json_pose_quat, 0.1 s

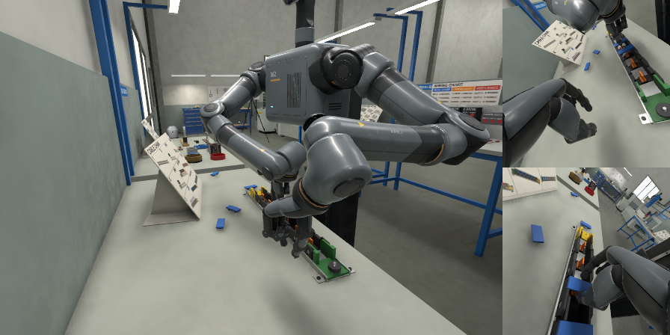R 196 53 56, 0 -2 -100, -43 -90 2, 12, tips 16 27 123, 25 66 125, 6 45 64, -14 43 57. L 385 353 120, 1 -4 -100, -16 99 -4, 12, tips 17 -26 123, 25 -66 125, 6 -44 75, -13 -40 67. Base. Camera 657 702 410, -47 -84 -27, -87 49 -3
{"right": {"position": [0.196, 0.053, 0.056], "rotation": [0.012, 0.975, -0.221, 0.005], "gripper": 0.012, "thumb": [0.016, 0.027, 0.123], "index": [0.025, 0.066, 0.125], "middle": [0.006, 0.045, 0.064], "ring": [-0.014, 0.043, 0.057]}, "left": {"position": [0.385, 0.353, 0.120], "rotation": [0.004, -0.079, 0.997, -0.019], "gripper": 0.012, "thumb": [0.017, -0.026, 0.123], "index": [0.025, -0.066, 0.125], "middle": [0.006, -0.044, 0.075], "ring": [-0.013, -0.040, 0.067]}, "base": [0.000, 0.000, 0.000]}

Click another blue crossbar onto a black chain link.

{"right": {"position": [0.196, 0.053, 0.069], "rotation": [0.012, 0.975, -0.221, 0.004], "gripper": 0.021, "thumb": [0.017, 0.019, 0.123], "index": [0.026, 0.074, 0.125], "middle": [0.006, 0.044, 0.068], "ring": [-0.014, 0.042, 0.060]}, "left": {"middle": [0.006, -0.043, 0.075], "ring": [-0.013, -0.040, 0.066]}}
